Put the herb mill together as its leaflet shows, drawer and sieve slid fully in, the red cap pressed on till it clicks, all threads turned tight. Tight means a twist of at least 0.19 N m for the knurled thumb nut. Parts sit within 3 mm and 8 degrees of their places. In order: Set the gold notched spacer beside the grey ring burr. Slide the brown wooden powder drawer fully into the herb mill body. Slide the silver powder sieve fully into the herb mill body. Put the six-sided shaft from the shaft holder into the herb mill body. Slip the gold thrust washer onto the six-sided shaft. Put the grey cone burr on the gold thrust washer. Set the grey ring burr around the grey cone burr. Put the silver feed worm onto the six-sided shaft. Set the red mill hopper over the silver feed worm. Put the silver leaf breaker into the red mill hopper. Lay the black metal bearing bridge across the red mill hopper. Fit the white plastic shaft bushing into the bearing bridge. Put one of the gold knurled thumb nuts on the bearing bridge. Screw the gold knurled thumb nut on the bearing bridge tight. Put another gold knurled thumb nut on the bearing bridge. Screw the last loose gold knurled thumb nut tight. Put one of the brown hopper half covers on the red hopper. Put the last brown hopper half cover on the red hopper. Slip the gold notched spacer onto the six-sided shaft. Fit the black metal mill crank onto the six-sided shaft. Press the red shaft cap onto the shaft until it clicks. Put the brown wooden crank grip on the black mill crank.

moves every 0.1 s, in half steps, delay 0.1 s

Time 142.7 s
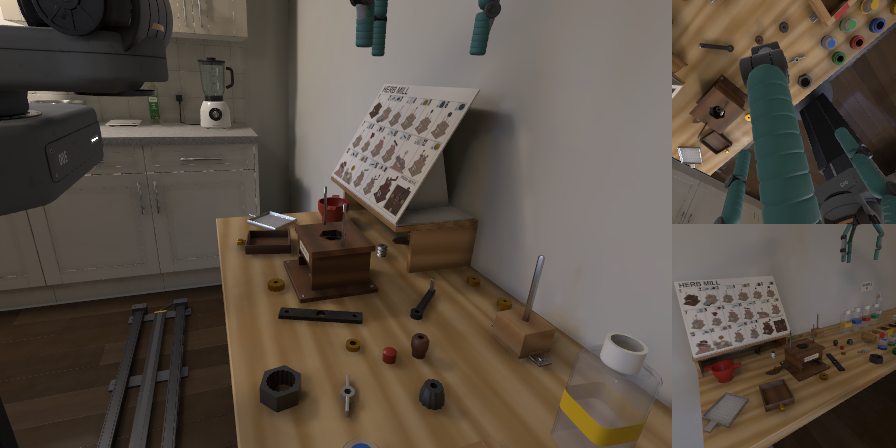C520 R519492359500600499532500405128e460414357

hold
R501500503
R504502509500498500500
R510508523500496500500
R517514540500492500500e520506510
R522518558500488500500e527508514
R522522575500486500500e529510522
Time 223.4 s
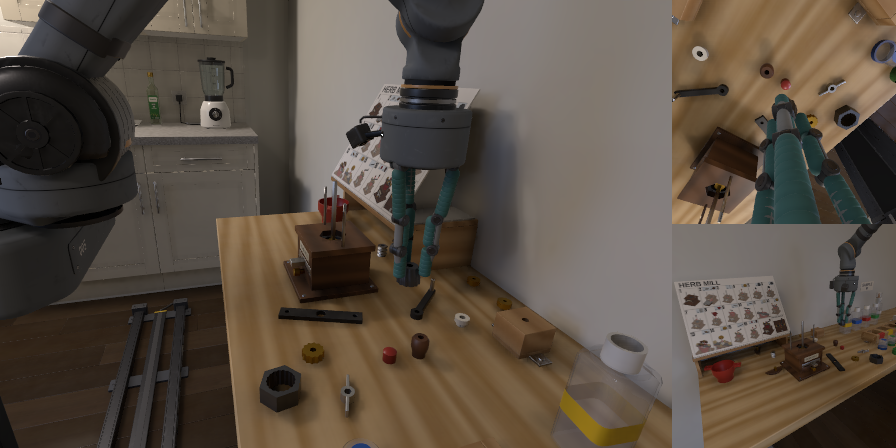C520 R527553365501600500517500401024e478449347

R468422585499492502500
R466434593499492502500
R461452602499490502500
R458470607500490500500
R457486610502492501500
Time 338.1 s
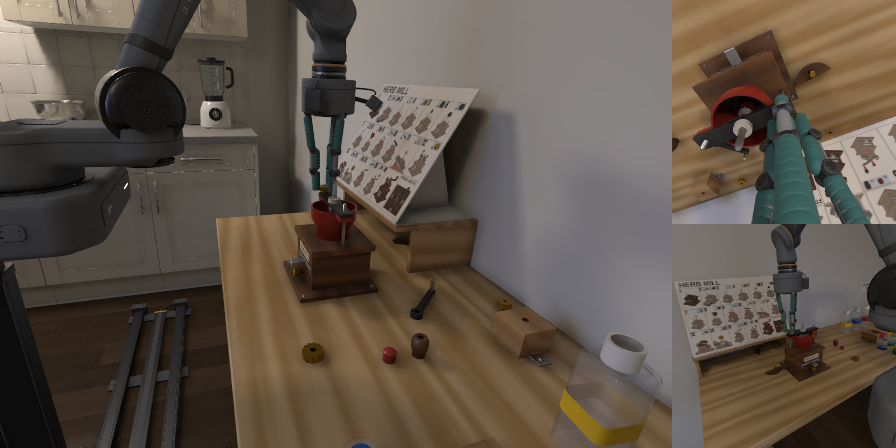C520 R498548436500600499437501578023e455444408

hold
hold
R500500500500492500500
R500500500500450500500
R500500500500408500500
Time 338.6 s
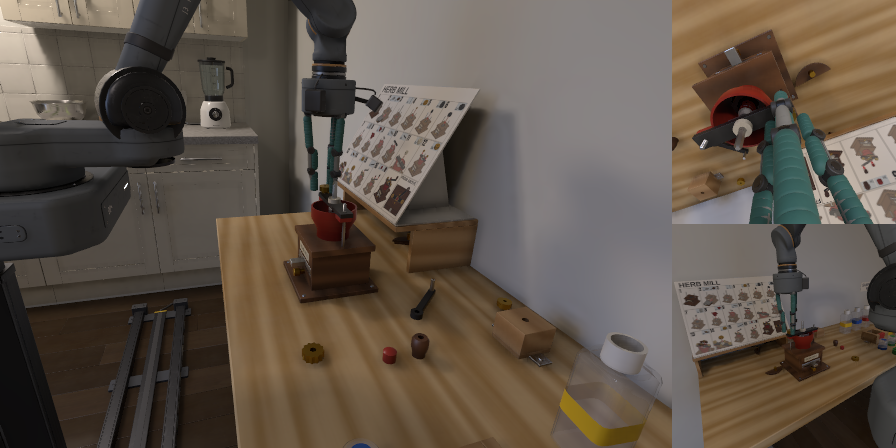C520 R498548436500600499435501576031e455444408

R500500500500388500500
R501500498500384500500
R500500500500384500500
R500500500500382500500
R500500500499384502500
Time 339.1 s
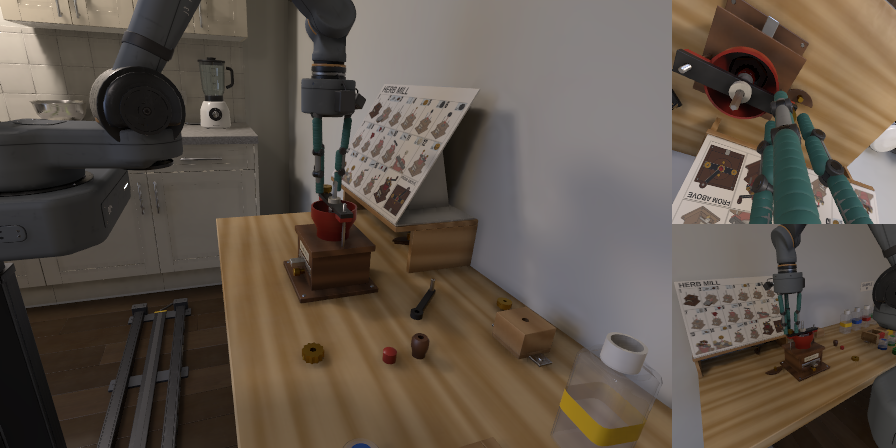C520 R498548436500600499401500487031e456445406

R500500500499386502500
R500500500501384503500
R500500500502386501500
R500500500502384501500
R500500500500384500500
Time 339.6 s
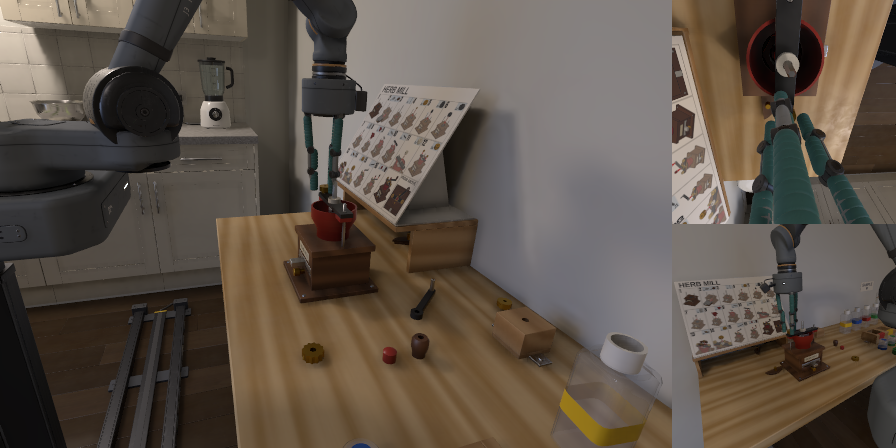C520 R498548436500600499466499406031e457446404

R500500500500384500500
R500500500499384502500
R501500498499384502500
R500500500500384500500
R500500500500382500500
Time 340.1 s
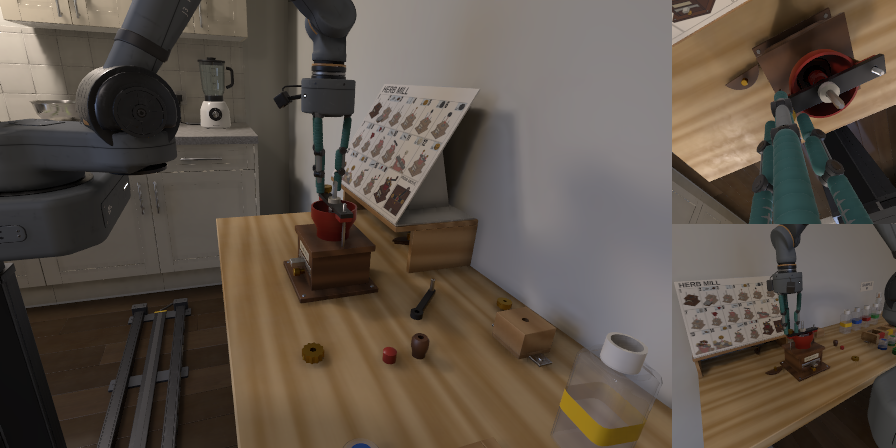C520 R498548436500600499567499426031e458447403

R500500500499384502500
R500500500499386502500
R499500502499384502500
R500500500500382500500
R500500500502384501500
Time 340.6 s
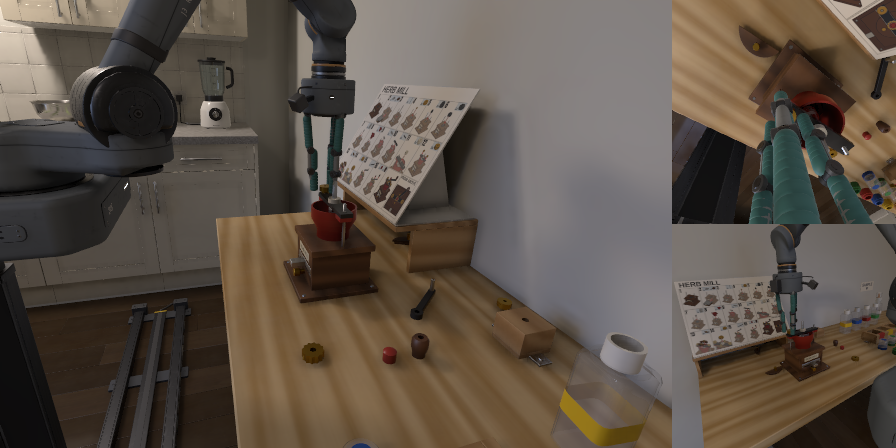C520 R498548436500600499597500526031e458447402

R500500500499384502500
R500500500499384502500
R500500500500384500500
R500500500500392500482
R500500500500432500500
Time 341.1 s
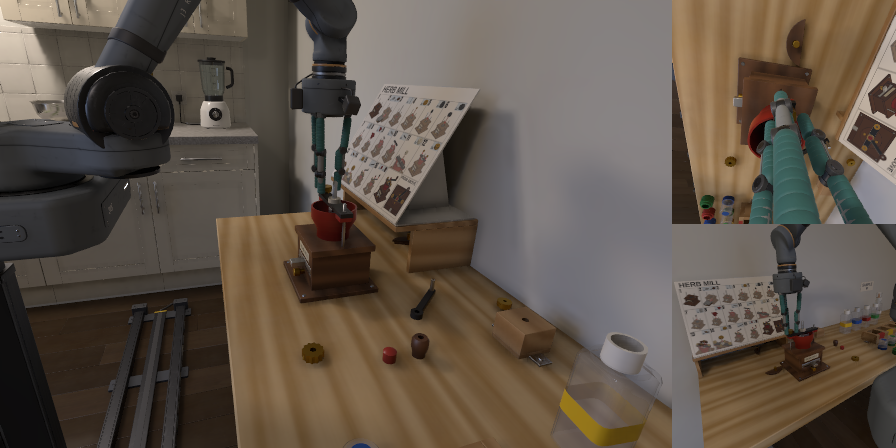C520 R498548436500600499522501598031e459448401

R500500500500476500500
hold
hold
hold
R500500500500508500500
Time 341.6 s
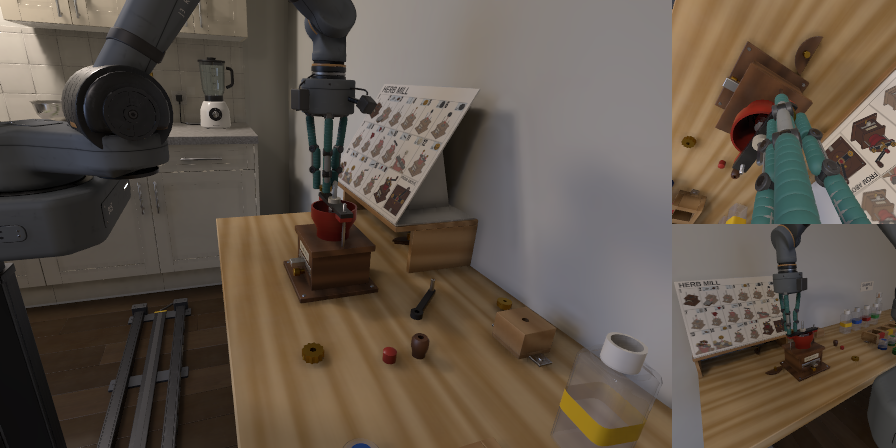C520 R498548436500600499491501600024e459448401

R500500500500550500500
R500500500500592500500
R500500500500612500500
R500500500500616500500e501502498
R500500500500616500500
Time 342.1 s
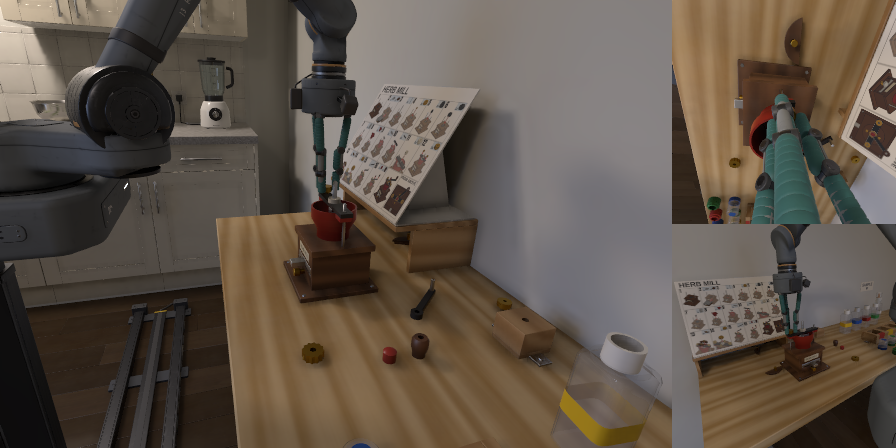C520 R498548436500600499547501589024e459448401

R500500500501616498500
R500500500501616498500
R500500500500618500500
R500500500500616500500
R500500500500616500500
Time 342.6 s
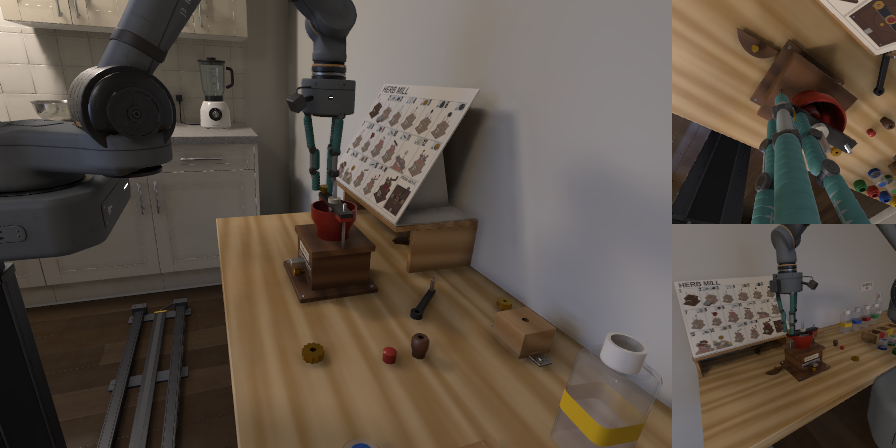C520 R498548436500600499600500499024e459447402

R500500500500616500500
R500500500500616500500
R500500500500614500500
R500500500498616499500
R500500500498616499500
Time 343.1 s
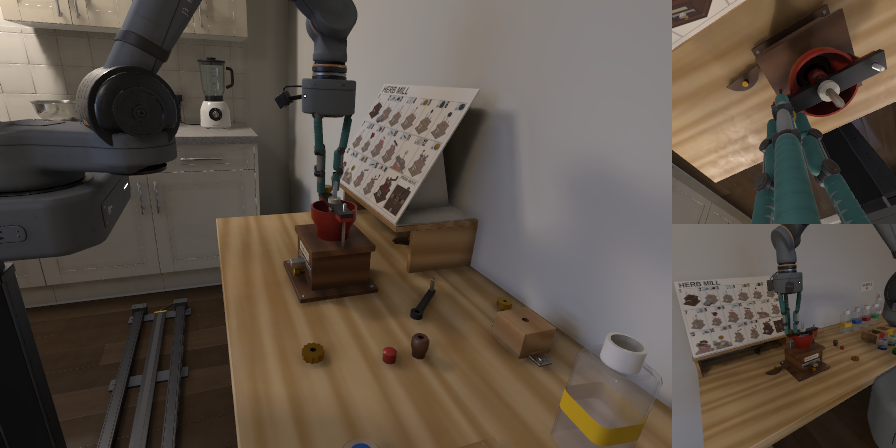C520 R498548436500600499546499411024e458447403

R500500500501616498500
R500500500501616498500e498498499
R500502500498616499500
R500502500498616499500
R500502500498616499500
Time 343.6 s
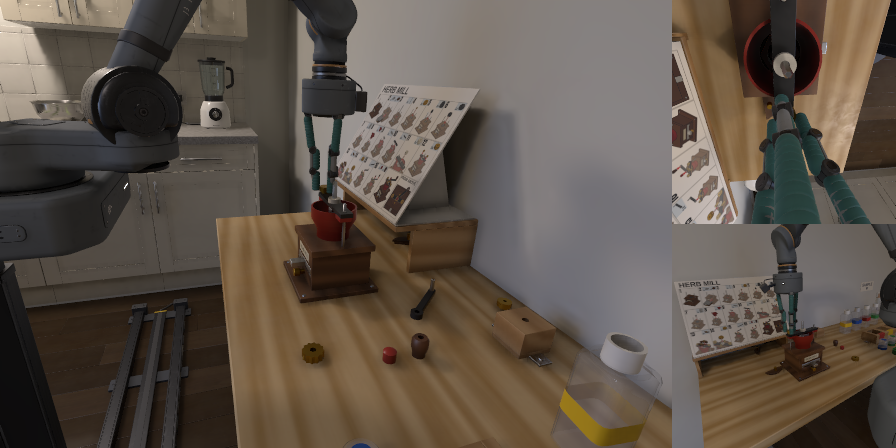C520 R498548436500600499442499419024e458446404

R500502500498618499500
R500502500498618499500
R500502500498616499500
R500502500498616499500
R500502500498616499500
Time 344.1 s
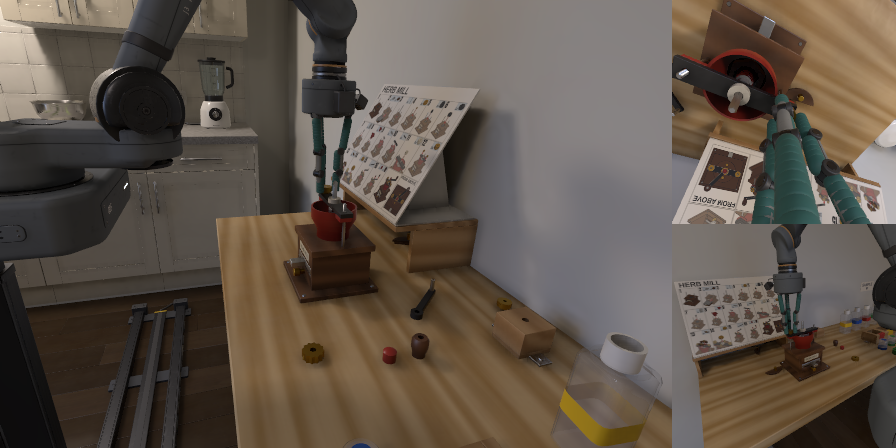C520 R498549436500600499401500514024e456445407

R500502500498608499500
R500502500498568499500
hold
R500502500500502500500
R500502500500500500500
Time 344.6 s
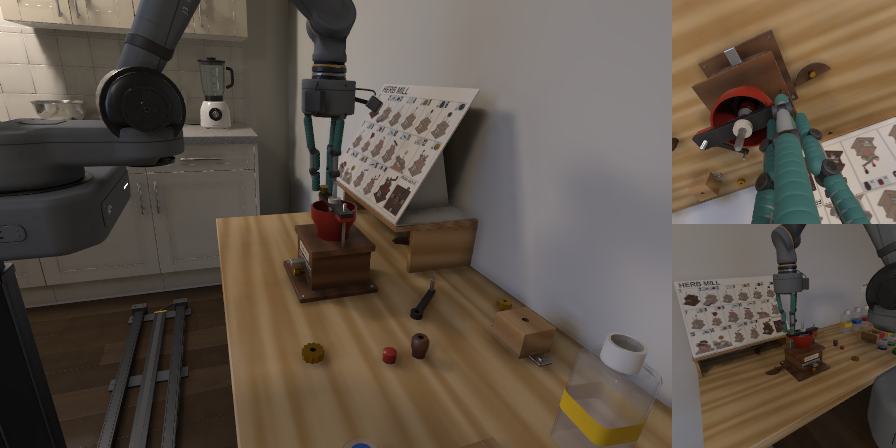C520 R498549436500600499437501578023e455444409

hold
hold
R500502500500498500510
R500502500500498500508
hold
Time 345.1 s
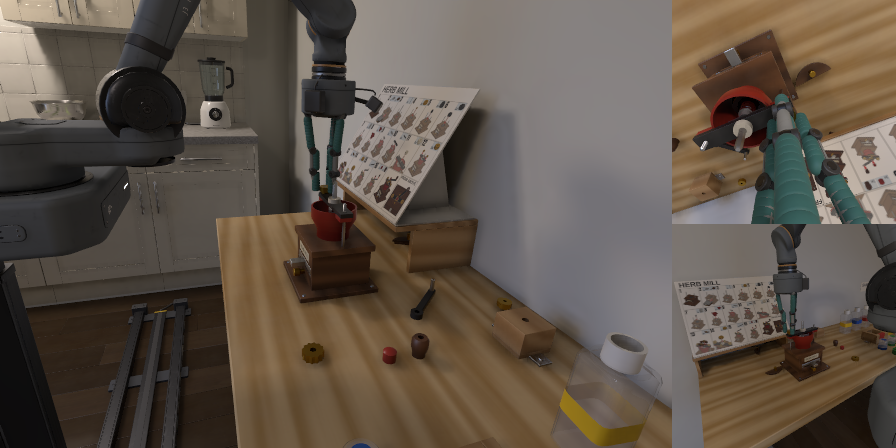C520 R498549436500600499437501578026e455444409

hold
R500498500500492500500
R500498500500452500500
R500500500500408500500
R500500500500388500500
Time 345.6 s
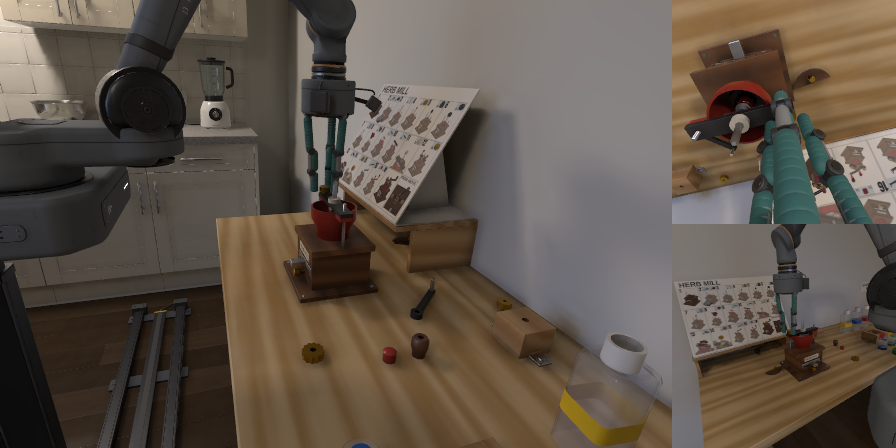C520 R498549436500600499420501560032e455444408

R500500500500384500500e508504484
R500500500500384500500
R501500498500384500500
R500500500501384503500
R499500502501384503500
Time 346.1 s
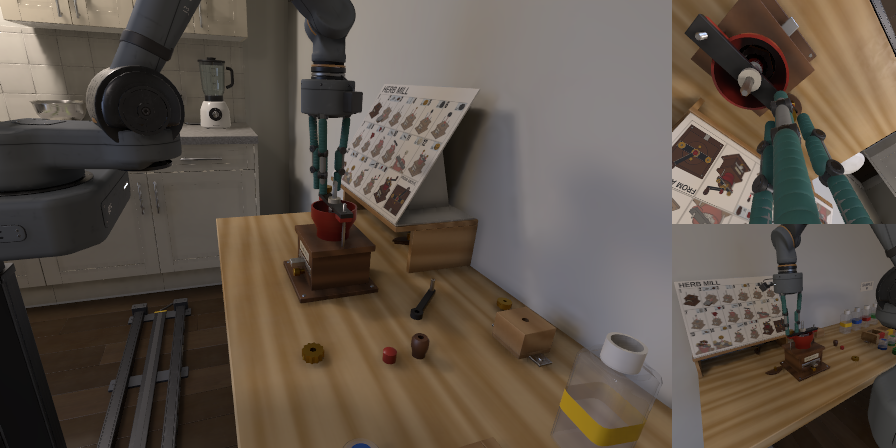C520 R498549436501600499410500456032e457445405

R500500500500384500500
R501500498500386500500
R500500500499386502500
R500500500499384502500
R500500500502382501500
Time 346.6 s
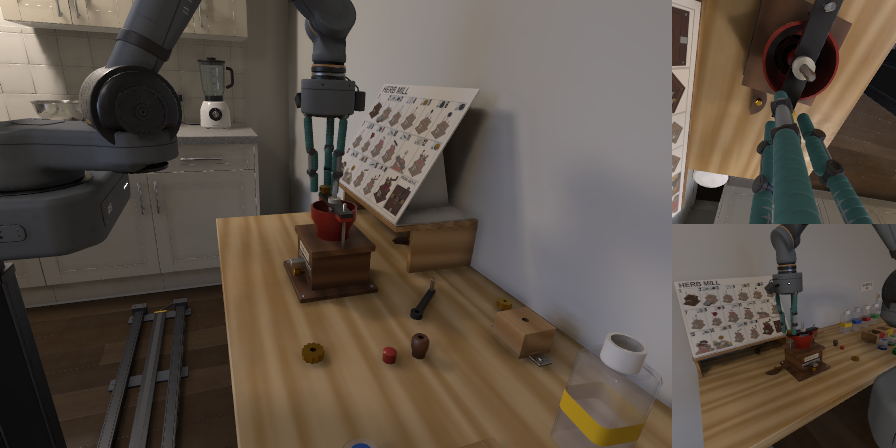C520 R498549436500600498497498400032e458446404

R501500498502384501500
R500500500500384500500
R500500500499384502500
R500500500499386502500
R500500500500384500500
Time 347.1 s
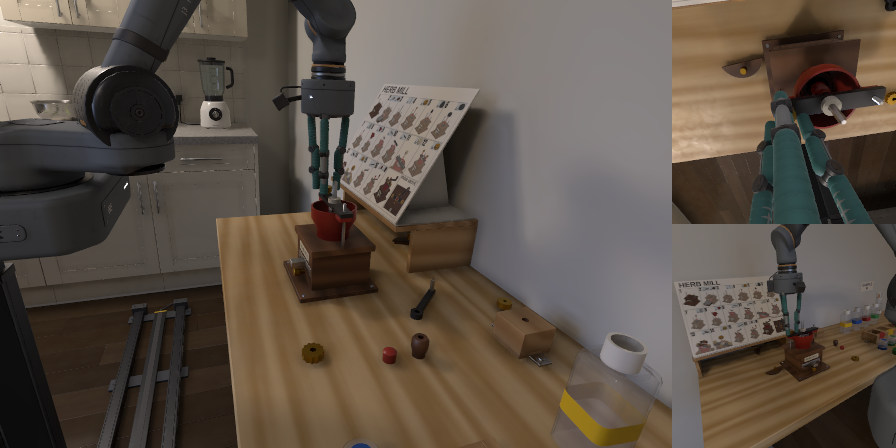C520 R498549436500600499587499452032e458447402

R500500500500384500500
R500500500499384502500
R500502500499384502500
R502502501500386500500
R500500500500384500500
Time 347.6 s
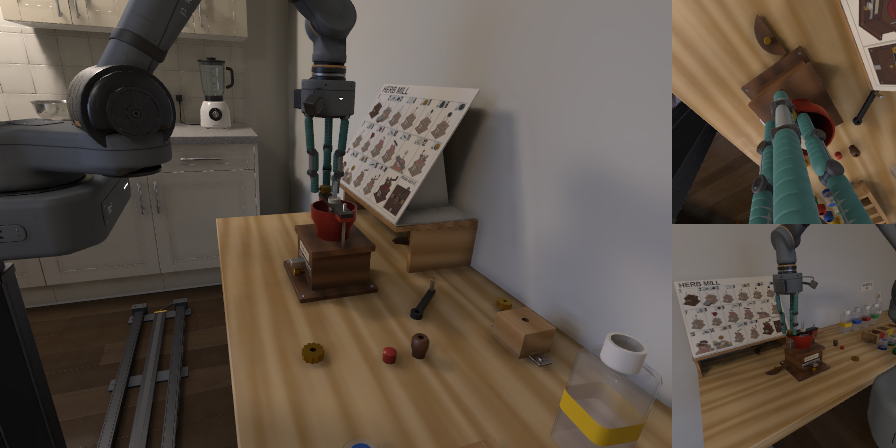C520 R498549436500600499583500556032e459448401

R500498500500384500500
R500500500500384500500
R500500500499392502481
R500500500499434502500
R499500502500474500500
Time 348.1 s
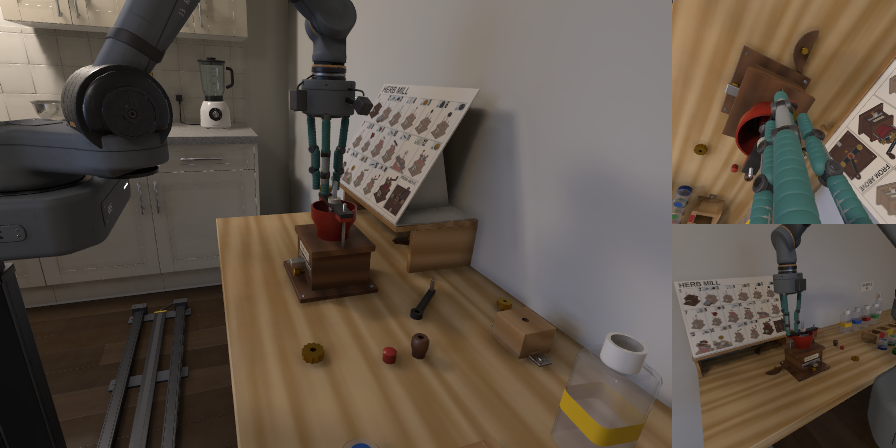C520 R498549436500600499496501600028e459448401

hold
hold
hold
R500500500500510500500
R500500500500550500500
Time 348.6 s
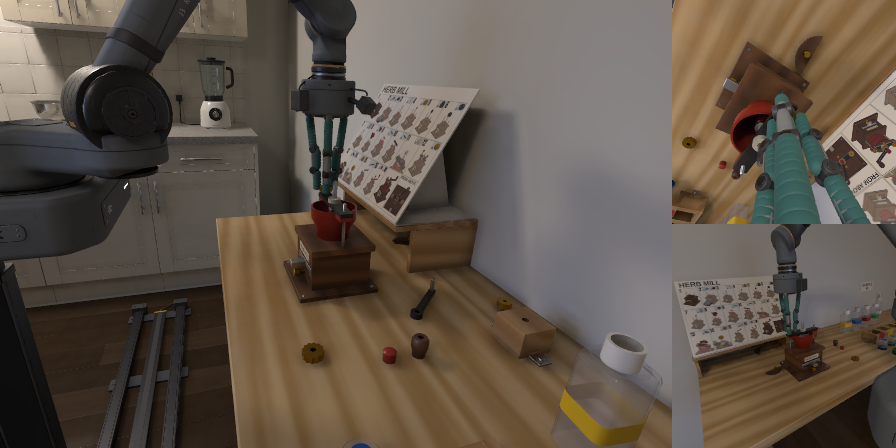C520 R498549436500600499492501600024e459448401

R500500500500592500500
R500500500500612500500
R500500500500616500500e499502497
R500500500501614498500
R500500500501616498500
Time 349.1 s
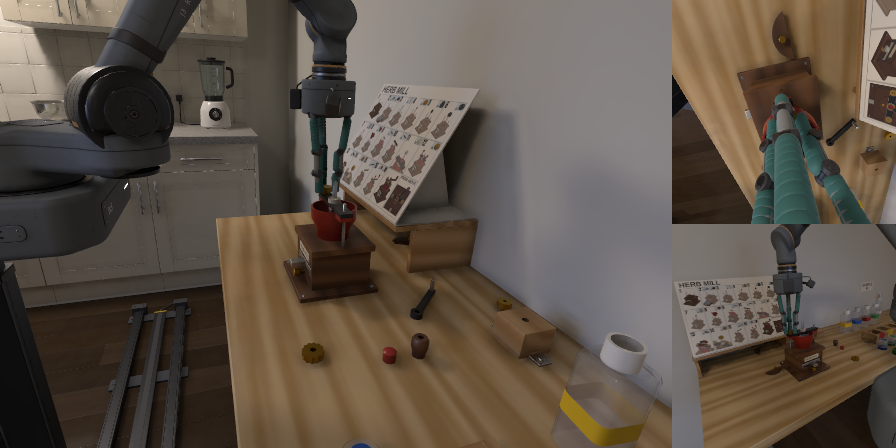C520 R498549436500600499573501568024e459448401

R500500500500616500500
R500500500500616500500
R500500500500616500500
R500500500500616500500
R500500500500616500500
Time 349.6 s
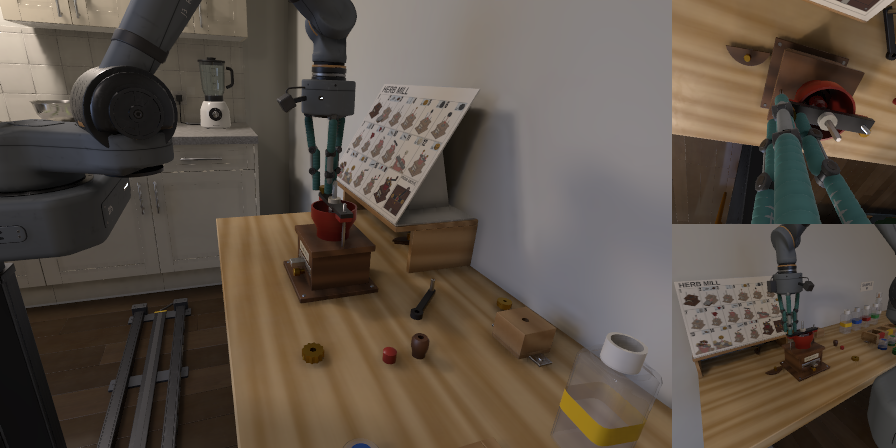C520 R498549436500600499594500467024e459447402

R500500500500616500500
R500500500500616500500
R500500500500616500500
R500500500498616499500
R500500500498616499500
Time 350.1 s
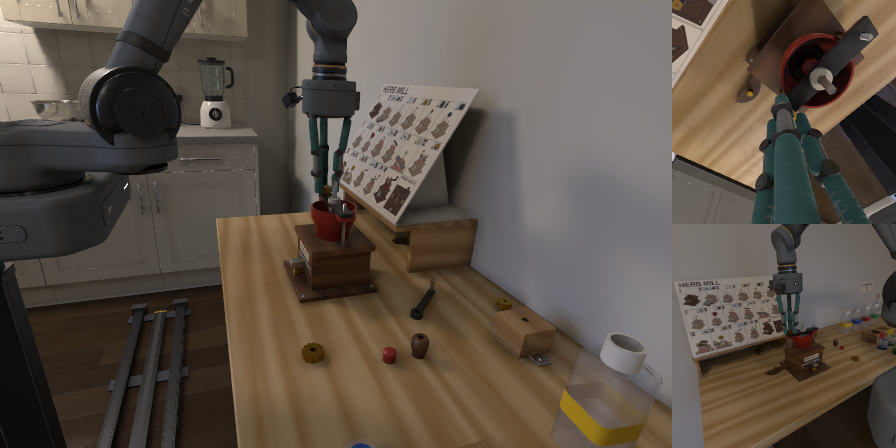C520 R498549436500600499514499401024e458446404

R500500500499616497500e498498499
R500500500501616498500
R500500500500616500500
R500500500500616500500
R500500500500616500500
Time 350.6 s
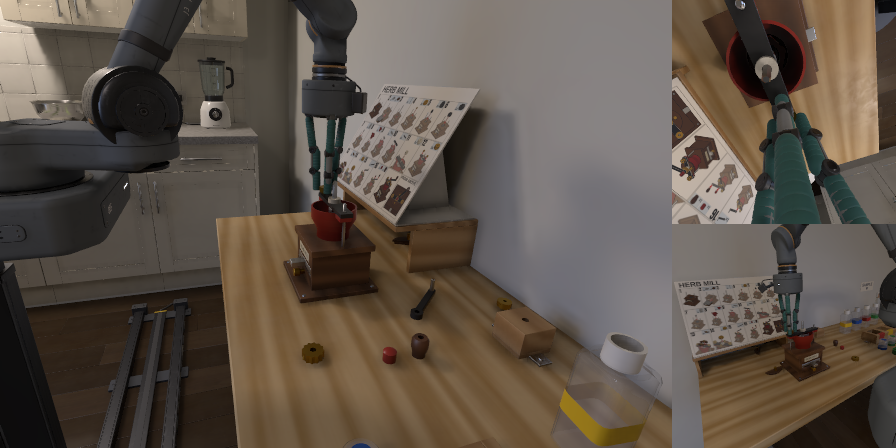C520 R498549436500600499418499442024e458446405

R500500500500616500500
R500502500498616499500
R500502500498616499500
R500502500500616500500
R500502500500606500500
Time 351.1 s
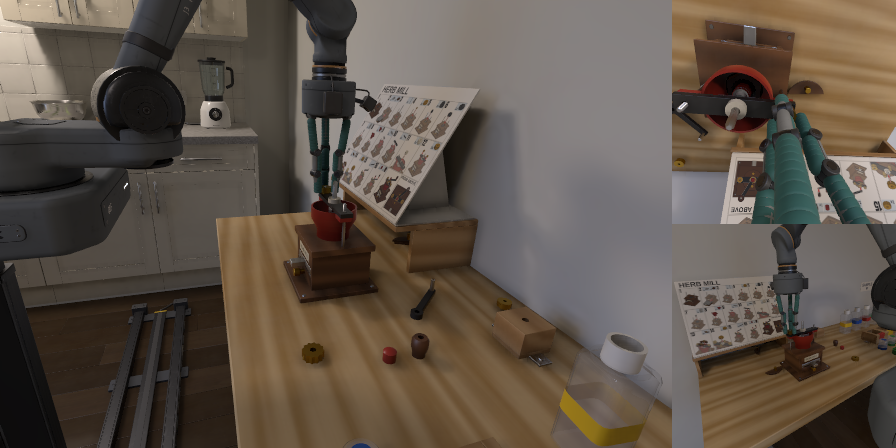C520 R498549436500600499411500546023e457445407

R500502500498568499500
hold
R500500500500504500500
hold
hold
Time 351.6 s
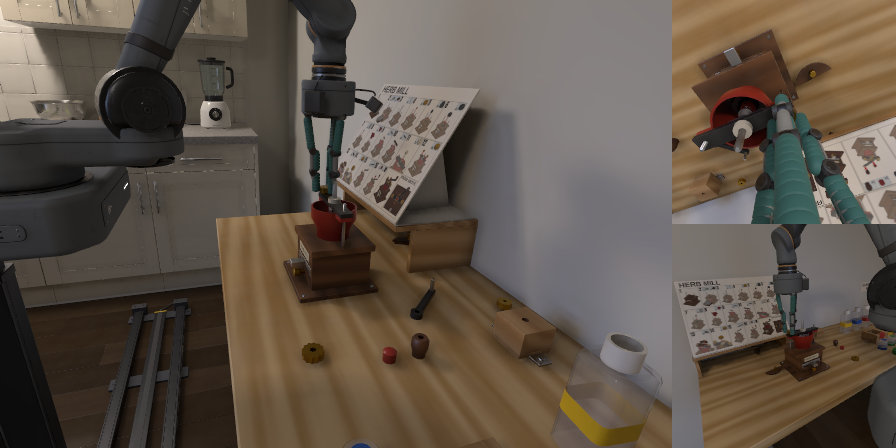C520 R498549436500600499437501578023e456444408

R500500500500498500510
R500500500500498500508
hold
hold
R500500500500492500500
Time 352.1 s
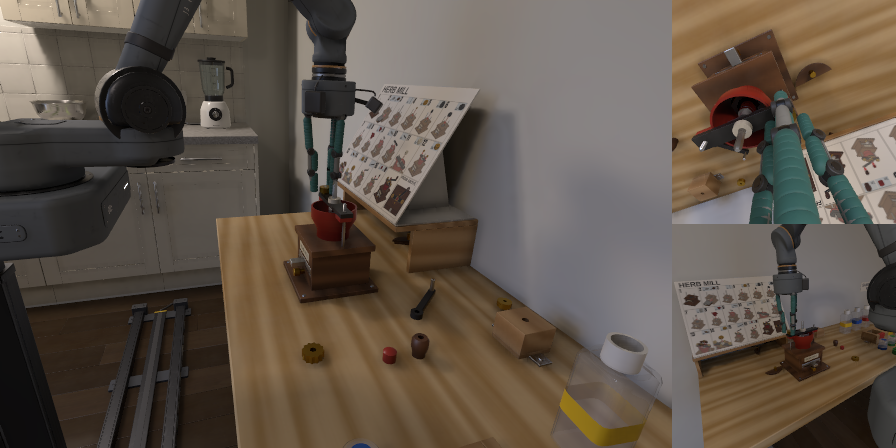C520 R498549436500600499437501577032e456444408

R500500500500452500500
R500500500500408500500
R500500500500388500500
R500500500500384500500
R500500500500384500500
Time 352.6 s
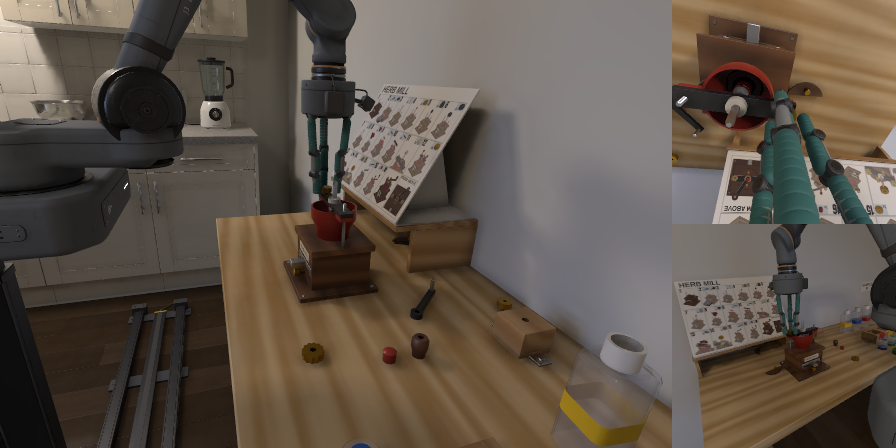C520 R498549436500600499402501520032e456445407

R500500500499382502500
R500500500499384502500
R500500500502384501500
R500500500502384501500
R501500498500386500500
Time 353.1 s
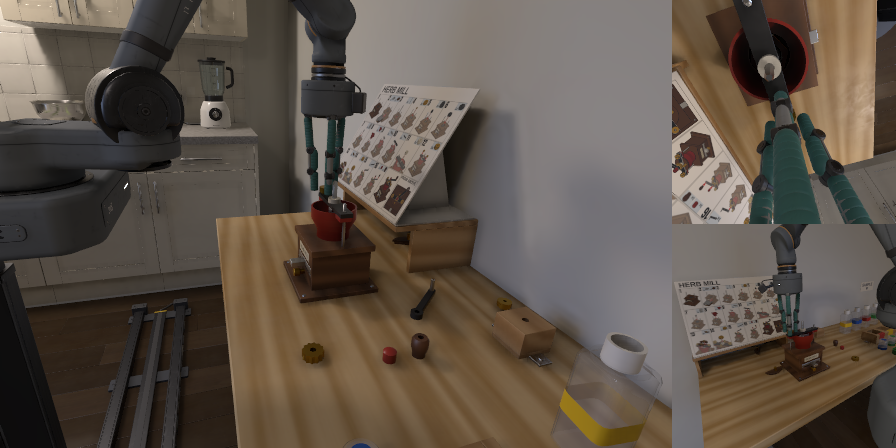C520 R498549436500600499438499422032e457445405

R500500500499384502500
R500500500499384502500
R500500500500386500500
R500500500502384501500
R500500500499382502500
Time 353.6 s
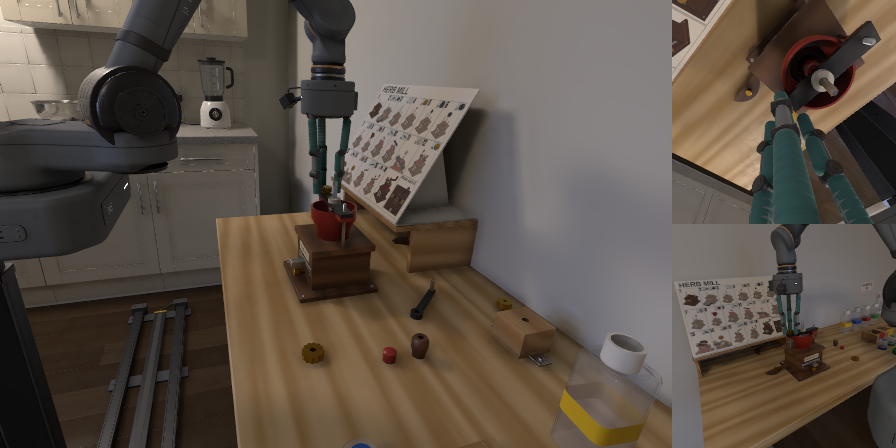C520 R498549436501600499540499408032e458446404

R500502500499384502500
R500502500499384502500
R500500500500384500500
R500498500500384500500
R500500500499384502500
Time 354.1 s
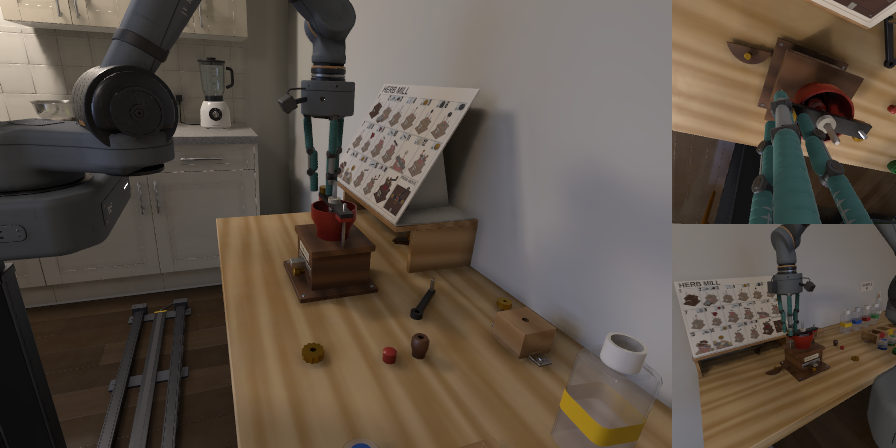C520 R498549436501600499600499494032e458447402

R500500500499384502500
R500500500501384503500
R500500500502384501500
R500500500500384500500
R500500500500384500500
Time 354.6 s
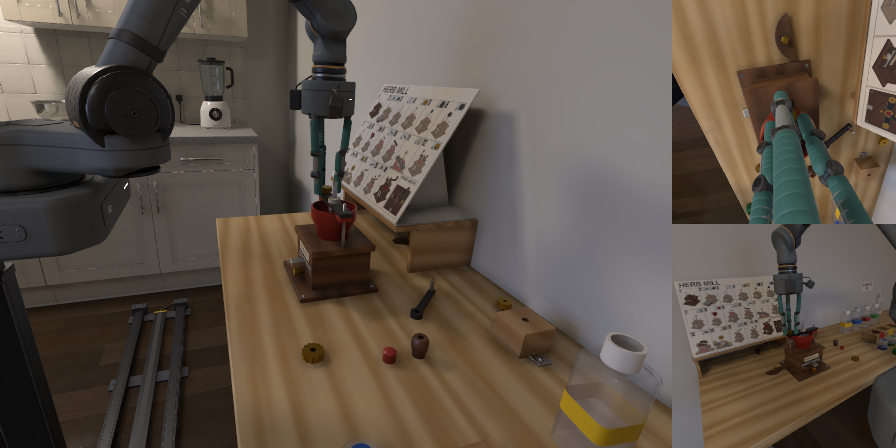C520 R498549436500600499551500586032e459448401

R500500500500390500481
R500500500500432500500
R500500500500476500500
hold
hold
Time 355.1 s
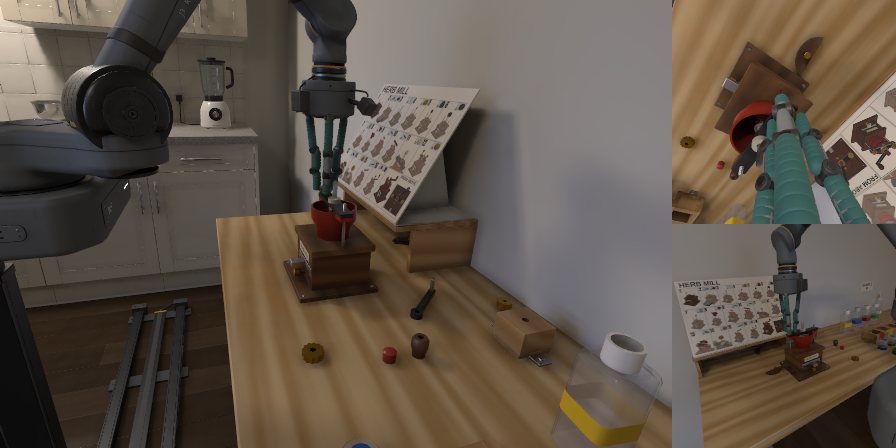C520 R498549436500600499490501599024e459448401

hold
R500500500500508500500
R500500500500544500500
R500500500500576500500e501504498
R500500500500558500500
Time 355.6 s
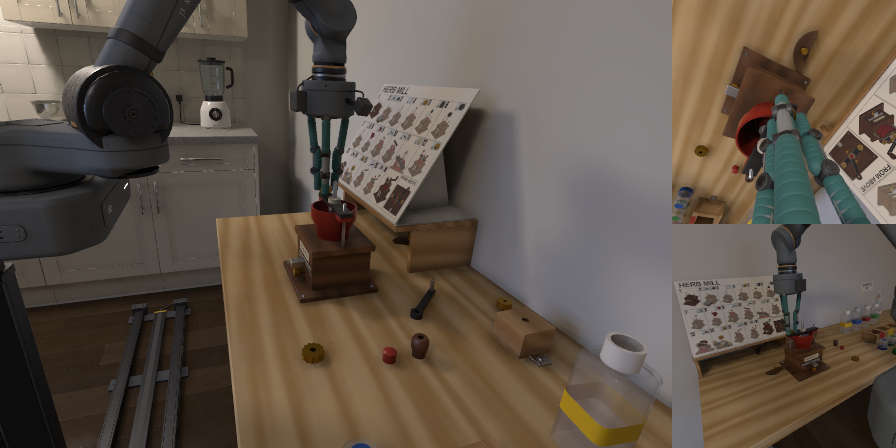C520 R498549436500600499512501599023e459448401

R500500500500522500500
hold
hold
R500500500500544500500
R500500500500588500500
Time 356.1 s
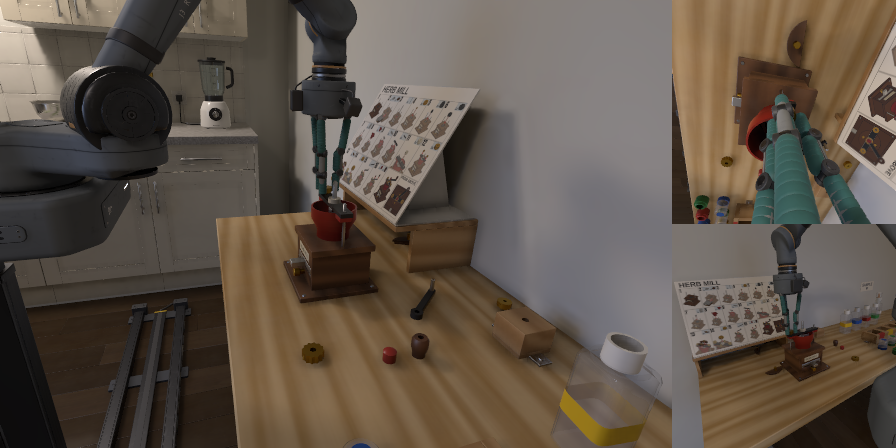C520 R498549436500600499533501595023e459449400

R500500500500604500500
R500500500500602500500
R500500500500604500500
R500500500500604500500
R500500500498606499500
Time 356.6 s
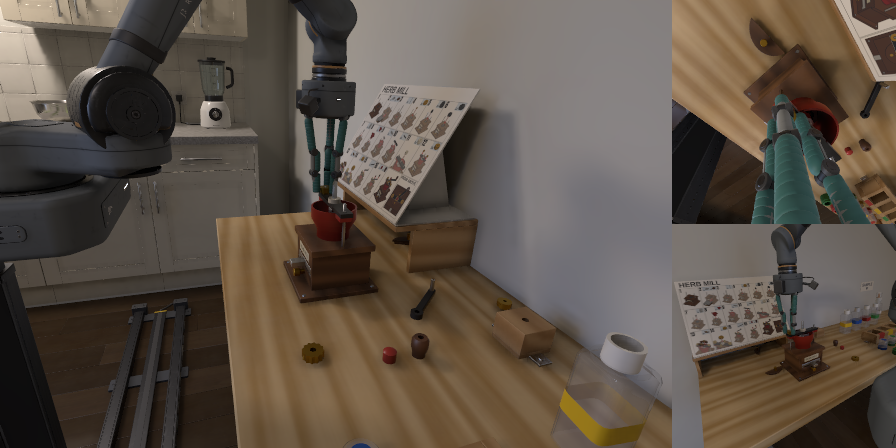C520 R498549436500600499596500527023e459448401

R500500500498606499500
R500500500500606500500
R500500500501604498500
R500500500501604498500
R500500500500604500500e501500498
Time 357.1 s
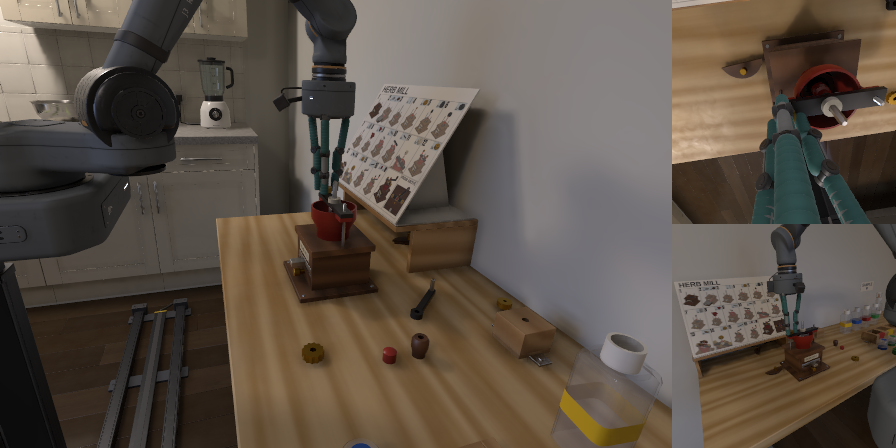C520 R498549436500600499575499434023e458447403

R500500500500604500500
R500500500500602500500
R500500500500588500500
R500500500500572500500
R500500500500566500500
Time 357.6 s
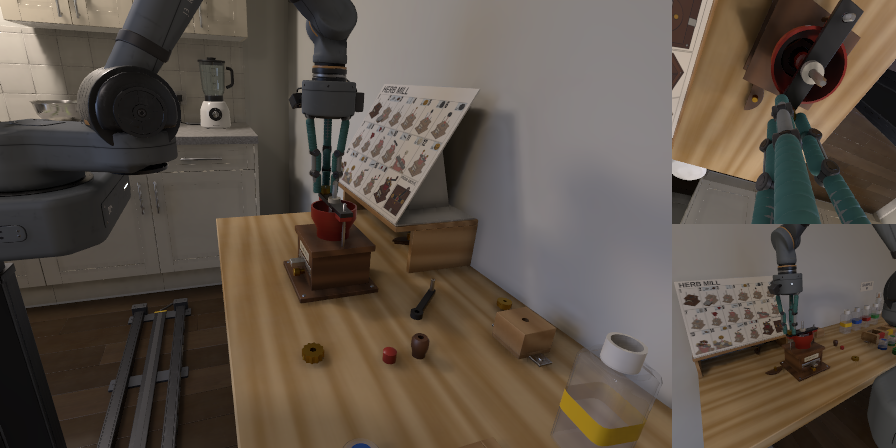C520 R498549436500600499495499400023e458447403

R500500500500564500500
R500500500500564500500
R500498500498564499500
R500498500498564499500
R500498500501564498500
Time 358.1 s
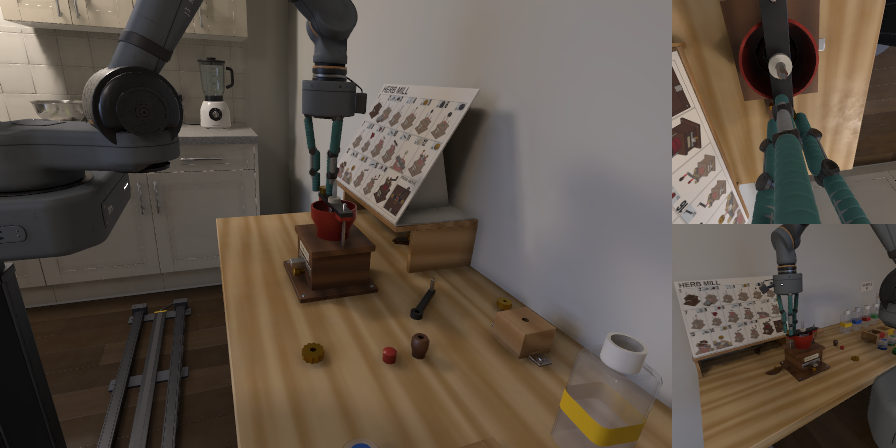C520 R498549436500600499439499421023e458446405

R500498500501564498500
R500498500500564500500
R500498500498564499500
R500498500498564499500
R500498500500564500500
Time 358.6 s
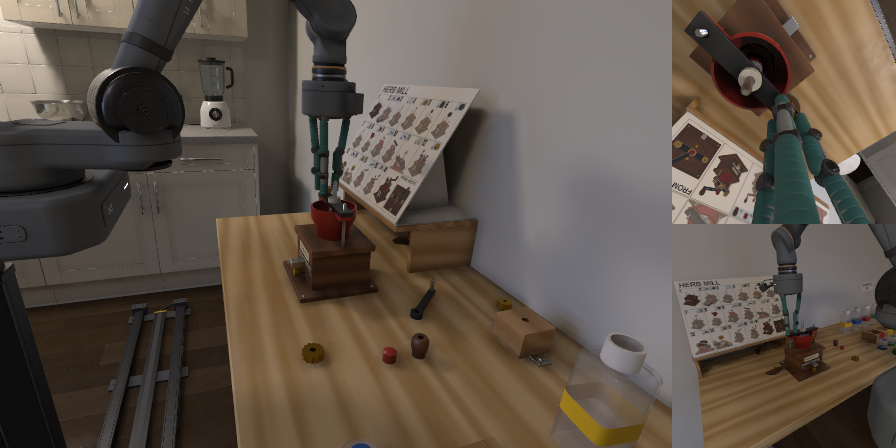C520 R498549436500600499405500470023e457445406

R500498500500564500500
R500498500500564500500
R500498500500564500500e500500500
R500498500500566500500
R500498500500562500500
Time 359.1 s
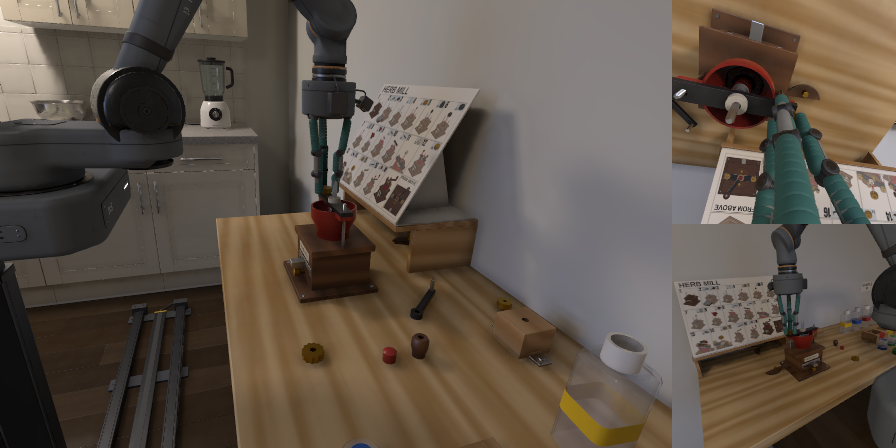C520 R498549436500600499404500528023e457445407

R500498500500540500500
hold
hold
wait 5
R500498500500502500511
hold
